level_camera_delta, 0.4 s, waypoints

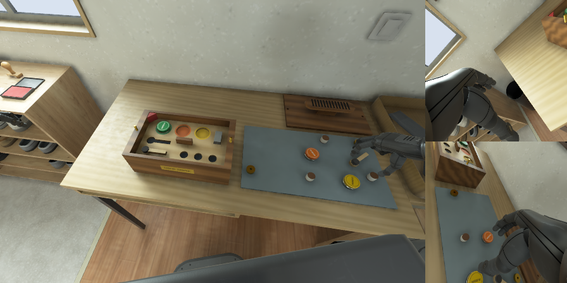R 393 419 236, 0 100 0, -52 0 85, 58, tips 13 4 105, 20 74 106, 5 74 105, -8 34 55, -18 33 50. L -541 402 299, 0 100 0, -11 0 -99, 81, tips 13 10 103, 18 -89 104, 3 -90 105, -11 -90 102, -24 -88 86. Base. Head -9 54. Camera 1494, 0 81 58, 100 0 0

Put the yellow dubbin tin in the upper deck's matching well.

R502501500500500500499t500500500i500500500m500500500r500500499l501500499 L502499500 B513427500 E501500
